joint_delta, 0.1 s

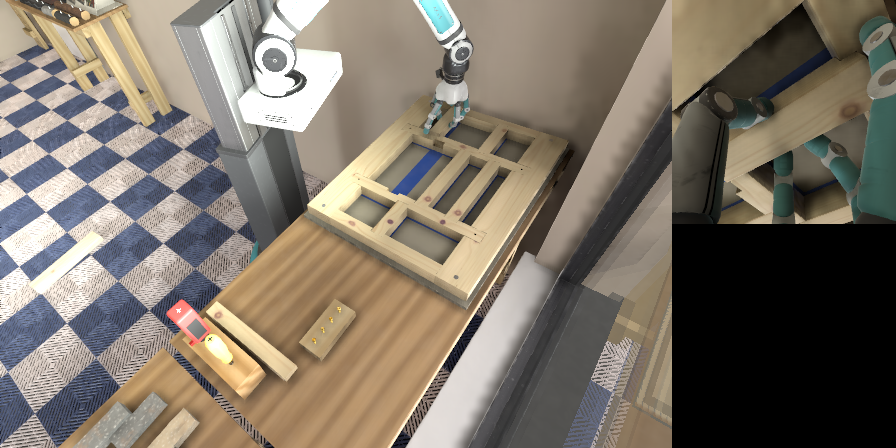R joints -29 43 104 1 34 45, 517 253 62, -1 0 -100, 95 -30 -1, 36, tips 0 -27 147, 90 -29 145, 16 20 145, -16 20 145, -89 -29 145. Torso joints 732. Base. Camera 663 -887 900, -32 55 -77, 92 37 -11

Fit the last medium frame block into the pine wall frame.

R500501499501498500485t500521490i500500500m504486496r497486496l499500500 B500500500
